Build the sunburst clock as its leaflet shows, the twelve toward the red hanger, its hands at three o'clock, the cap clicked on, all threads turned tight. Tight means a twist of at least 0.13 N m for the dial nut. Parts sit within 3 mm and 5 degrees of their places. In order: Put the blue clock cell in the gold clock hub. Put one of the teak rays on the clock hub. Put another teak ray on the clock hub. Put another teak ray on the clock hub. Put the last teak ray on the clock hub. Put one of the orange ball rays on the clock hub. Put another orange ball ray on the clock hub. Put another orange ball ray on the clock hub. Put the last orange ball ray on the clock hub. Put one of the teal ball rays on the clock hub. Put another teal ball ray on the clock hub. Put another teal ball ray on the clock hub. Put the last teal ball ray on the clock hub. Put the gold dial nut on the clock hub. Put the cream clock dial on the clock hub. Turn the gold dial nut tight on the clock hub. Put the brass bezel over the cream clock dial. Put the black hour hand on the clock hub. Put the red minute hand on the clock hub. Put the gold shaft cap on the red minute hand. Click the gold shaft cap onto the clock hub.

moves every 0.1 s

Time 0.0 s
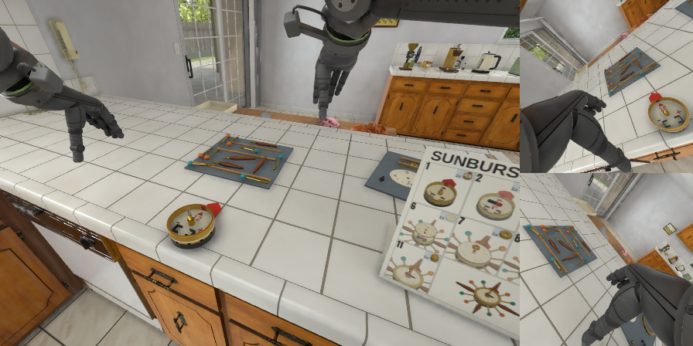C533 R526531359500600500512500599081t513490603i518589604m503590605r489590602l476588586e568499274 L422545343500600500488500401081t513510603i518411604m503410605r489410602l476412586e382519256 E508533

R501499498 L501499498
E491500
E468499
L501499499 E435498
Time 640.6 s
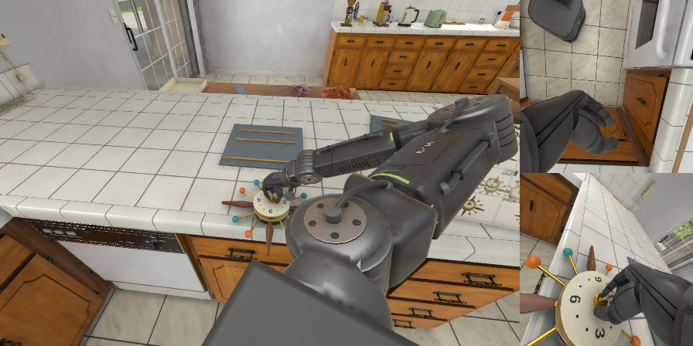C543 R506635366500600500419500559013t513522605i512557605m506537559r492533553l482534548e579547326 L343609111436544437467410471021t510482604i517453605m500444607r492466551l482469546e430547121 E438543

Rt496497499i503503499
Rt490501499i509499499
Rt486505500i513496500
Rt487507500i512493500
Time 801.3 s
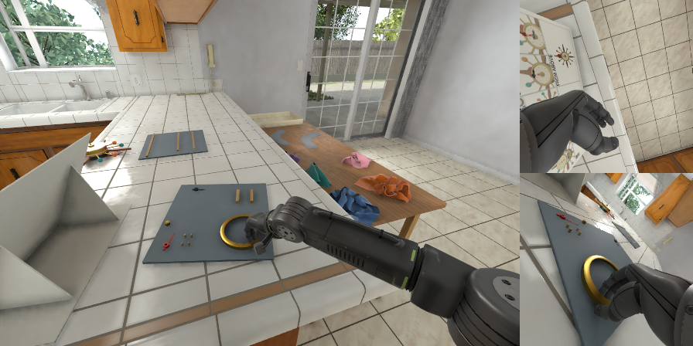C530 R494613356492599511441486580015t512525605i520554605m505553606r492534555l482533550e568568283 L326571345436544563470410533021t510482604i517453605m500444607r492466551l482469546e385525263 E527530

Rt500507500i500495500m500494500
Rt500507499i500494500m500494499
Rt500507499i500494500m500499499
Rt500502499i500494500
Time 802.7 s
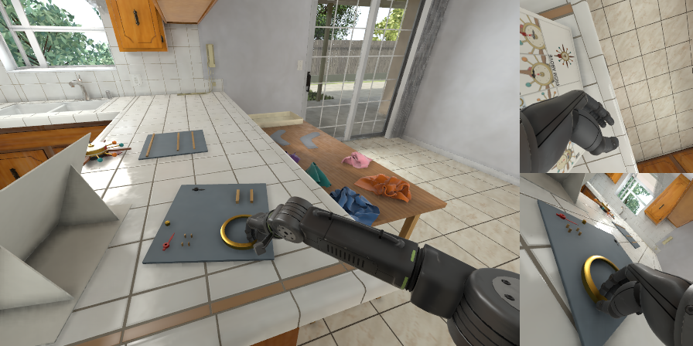C530 R494613356492599511441486580005t513531605i520548605m505549606r492534550l482534545e568568283 L326571345436544563470410533021t510482604i517453605m500444607r492466551l482469546e385525263 E527530

Rl501498500
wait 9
Lt500501500i500498501
Lt500506501i500489503m501505497
Lt502514502i499476503m504517482r500500501
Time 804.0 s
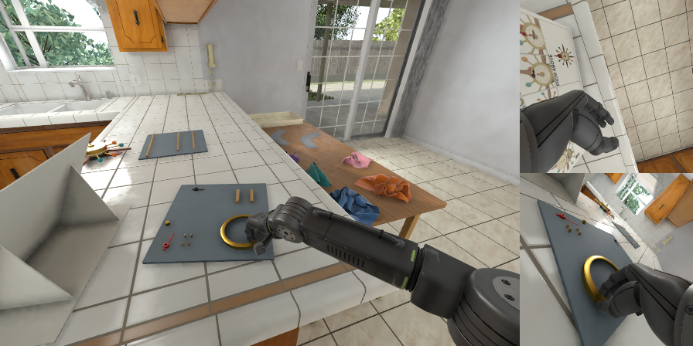C530 R494613356492599511441486580005t513531605i520548605m506549605r492534549l483532545e568568283 L326571345436544563470410533023t510483604i517450606m500445607r492466551l482469546e385525263 E527530

Lt503523500i497469500m505520466r500500502l500500501
Lt503523498i496472497m504514463r500499503l500499503
Li497480495m501502474r500499503
Li498489497m500499487r500500502
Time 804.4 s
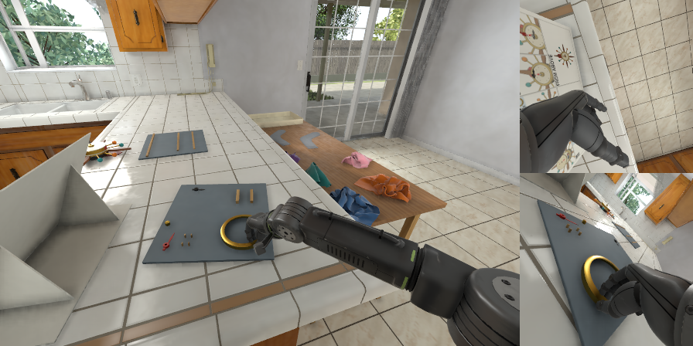C530 R494613356492599511441486580005t513531605i520548605m506549605r492534549l483532545e568568283 L326571345436544563470410533055t512507604i514416605m505464568r492466554l482468548e385525263 E527530

Lm500499495
Ll500500501
Lt500501500m500500499r500500501
hold
R501494498 L502494500
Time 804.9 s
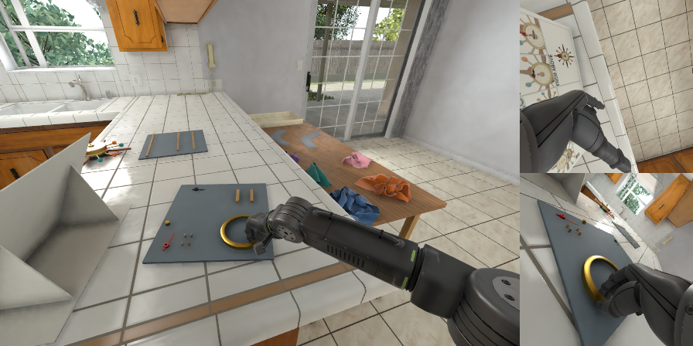C530 R494613356492599511441486580005t513531605i520548605m506549605r492534549l483532545e568568283 L326571345436544563470410533061t513511603i513411604m505463563r492466556l482468550e385525263 E527530

R501484498 L504485505
R501470498 L507473511
R501455499 L510460517
R500448499 L513449522
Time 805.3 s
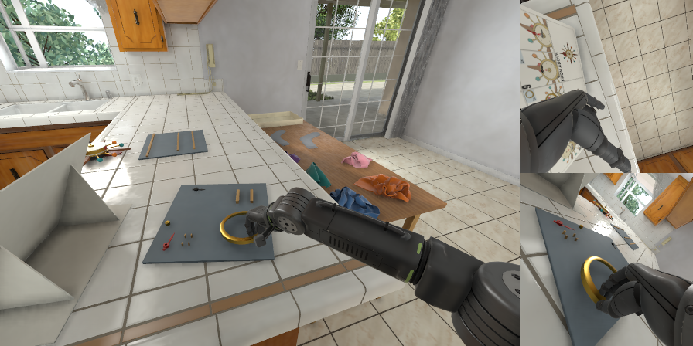C530 R494606356492599511441486580005t513532605i520548605m506549606r492534549l483532545e569564284 L328564348436544563470410533061t513511603i513411604m505463563r492466556l482468550e386524266 E527530

R500451499 L514443525e514488533
R500462498 L515442526e518487539
R501477498 L514442526e522487543
R501489498 L513448523e525487544
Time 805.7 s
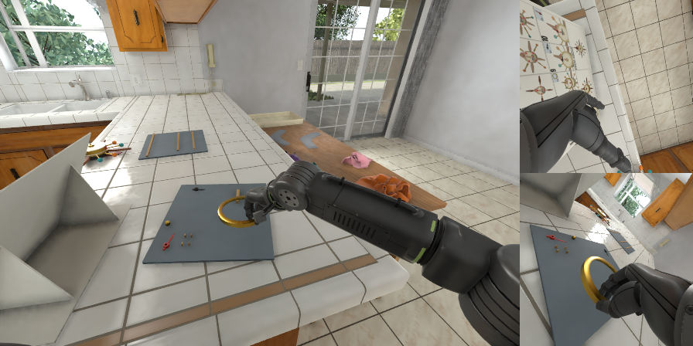C530 R494592356492599511441486580005t513532605i520548605m506549606r492534549l483532545e569557284 L332545357436545563470411533061t513511603i513411604m505463563r492466556l482468550e391519277 E527530

L512457519e525490540
L509470513
L506482507
L502491502
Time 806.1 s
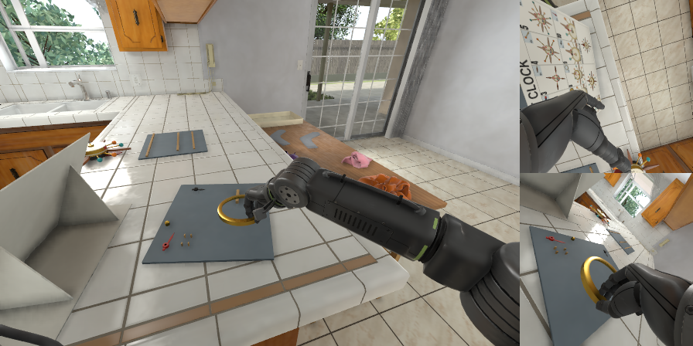C530 R494592355492599511441486580005t513532605i520548605m506549606r492534549l483532545e569557283 L334534362436545563470411533061t513511603i513411604m505463563r492466556l482468550e397517287 E527530

hold
hold
hold
hold
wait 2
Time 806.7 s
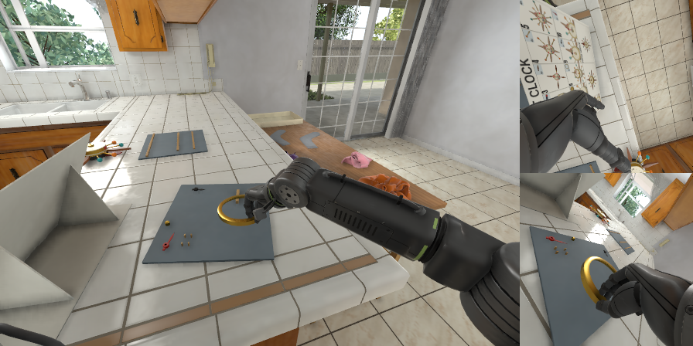C530 R494592355492599511441486580005t513532605i520548605m506549606r492534549l483532545e569557283 L334533363436544563470410533061t513511603i513411604m505463563r492466556l482468550e398517288 E527530

hold
L502499496
L502499495
hold
hold
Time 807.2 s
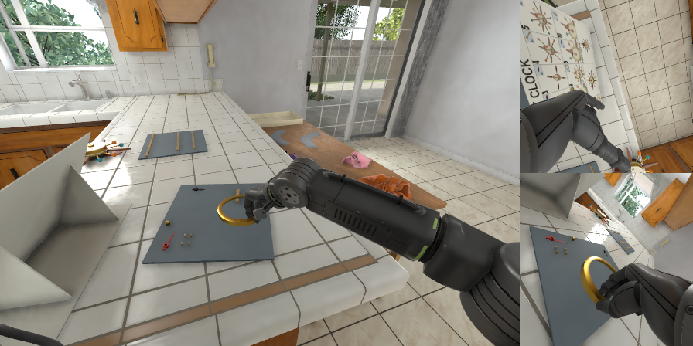C530 R494592355492599511441486580005t513532605i520548605m506549606r492534549l483532545e569557284 L335533362436544563470410533061t513511603i513411604m505463563r492466556l482468550e398516287 E527530

hold
L502499498
hold
B500500498
B503497489
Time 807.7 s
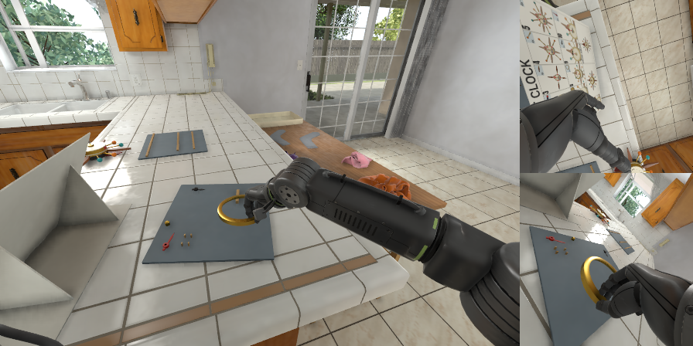C530 R494592355492599511441486580005t513532605i520548605m506549606r492534549l483532545e569557284 L335533362436544563470410533061t513511603i513411604m505463563r492466556l482468550e398516287 E527530

B508493472
L504498499 B513488455
B516485443
B518483439
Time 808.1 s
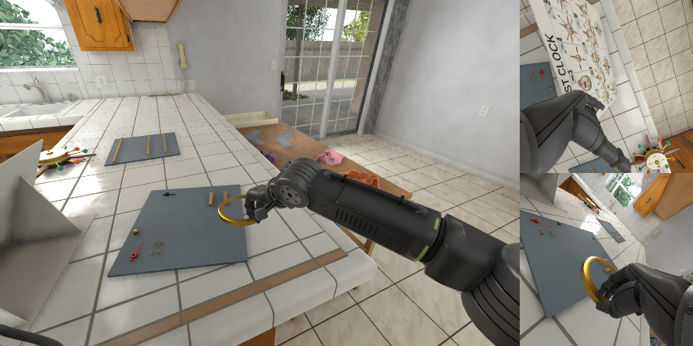C530 R495592356492599511441486580005t513532605i520548605m506549606r492534549l483532545e570557283 L336533362436544563470410533061t513511603i513411604m505463563r492466556l482468550e399516287 E527530

B517484441
B514487450
B510491465
B505496482
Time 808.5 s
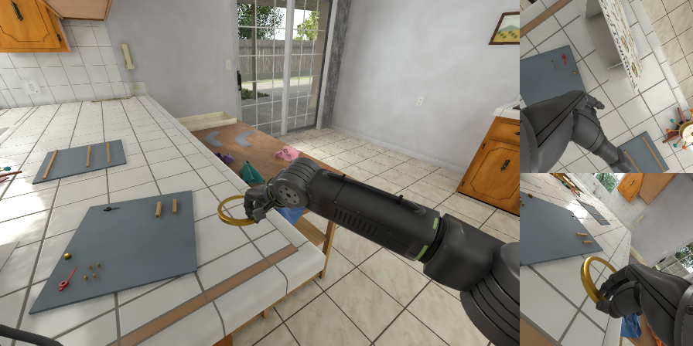C530 R493592355492599511441486580005t513532605i520549605m506549606r492534549l483532545e567557283 L334533362436544563471410533061t513511603i513411604m505463563r492466556l482468550e396516286 E527530

B507497488
B518494479
B529491467
B532490463
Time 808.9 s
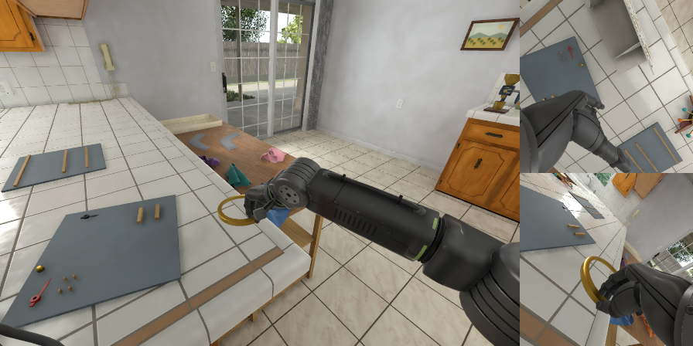C530 R495591356493599512441486580005t513532605i520548605m506549606r492534549l483532545e571557285 L336534363437544563470410532061t513511603i513411604m505463563r492466556l482468550e400516289 E527530

B526491469
B513495484
hold
hold
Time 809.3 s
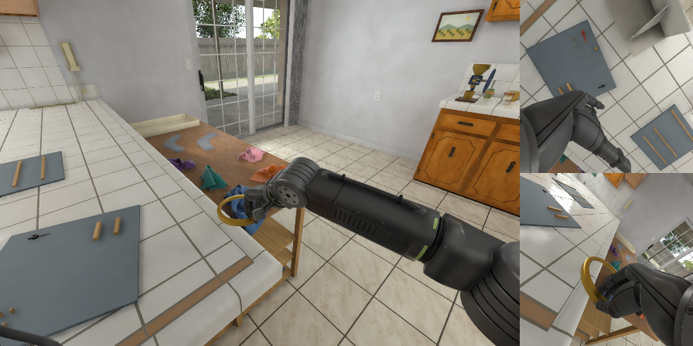C530 R493592354491599511441486580005t513532605i520549605m506549606r492534549l483532545e566556281 L334533361436544563471410533061t513511603i513411604m505463563r492466556l482468550e394516283 E527530

hold
hold
hold
hold
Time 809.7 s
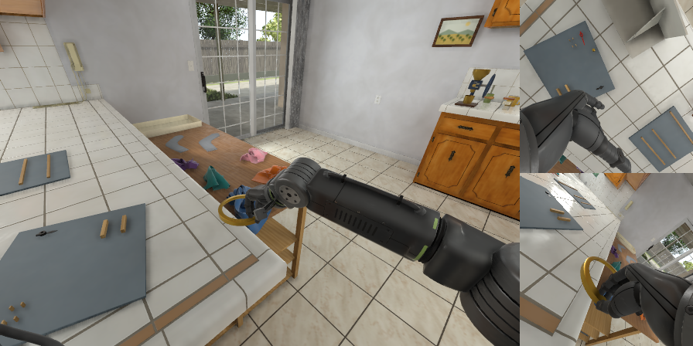C530 R494592356492599511441486580005t513532605i520549605m506549606r492534549l483532545e569557283 L335533363436544563470410533061t513511603i513411604m505463563r492466556l482468550e398516287 E527530

hold
hold
hold
hold
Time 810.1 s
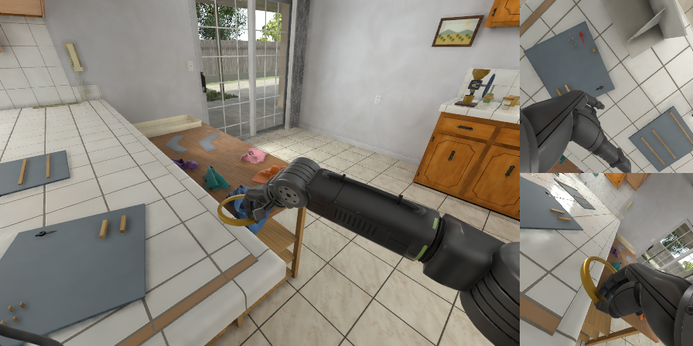C530 R494591356492599511441486580005t513532605i520549605m506549606r492534549l483532545e569557284 L335533362436544563470410533061t513511603i513411604m505463563r492466556l482468550e398516287 E527530

hold
hold
hold
E507500
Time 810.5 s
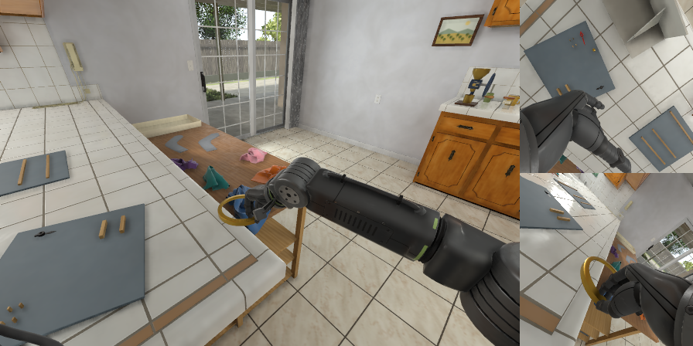C530 R494592355492599511441486580005t513532605i520549605m506549606r492534549l483532545e569557283 L335533362436544563470410533061t513511603i513411604m505463563r492466556l482468550e398516287 E527530

E529499
E561498
E594498
E617497
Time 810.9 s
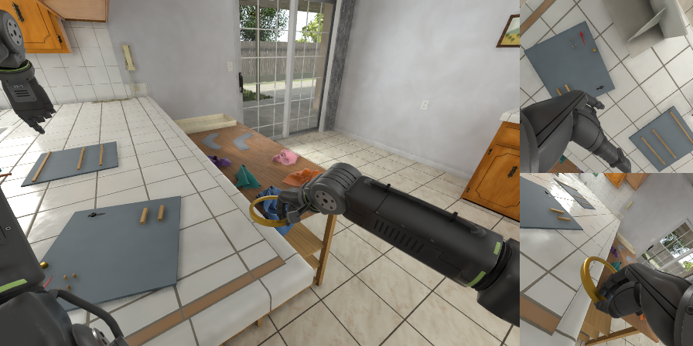C530 R520592354494599513459486590005t513532605i520549605m506549606r492534549l483532545e579557268 L366533393451544575478410538061t513511603i513411604m505463563r492466556l482468550e412516306 E539529

E625497
E615497
E589498
E554499
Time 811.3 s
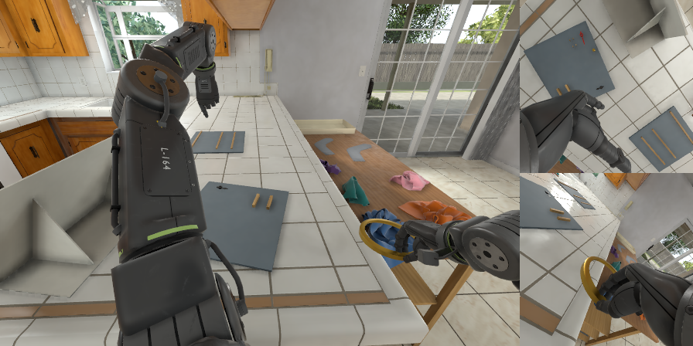C529 R577592328501599514507486599005t513532605i520549605m506549606r492534549l483532545e587557224 L461534436493544589499410544061t513511603i513411604m505463563r492466556l482468550e459516338 E568529

hold
hold
hold
hold
hold
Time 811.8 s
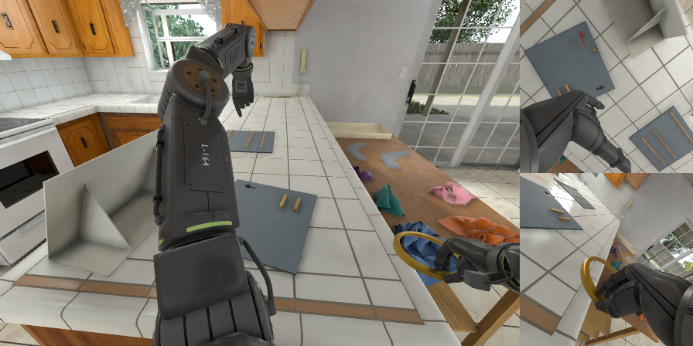C529 R586592320502599514516486598005t513532605i520549605m506549606r492534549l483532545e586557216 L480534439501544590503410544061t513511603i513411604m505463563r492466556l482468550e469516341 E573529

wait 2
L498500498500498499500
L494503499501494497500
L489508501501488493500
L484513502502481490500
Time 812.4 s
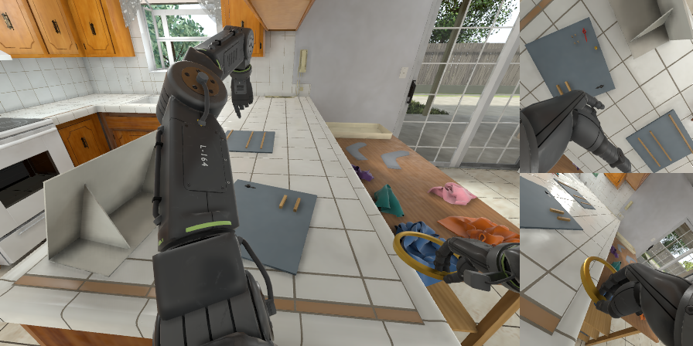C529 R586592320502599514516486598005t513532605i520549605m506549606r492534549l483532545e586557216 L478535439495544590495410543061t513511603i513411604m505463563r492466556l482468550e468517341 E573529

L479518503502474485500
L476524503503468482500
L474531503503462478500
L475538503503457474500
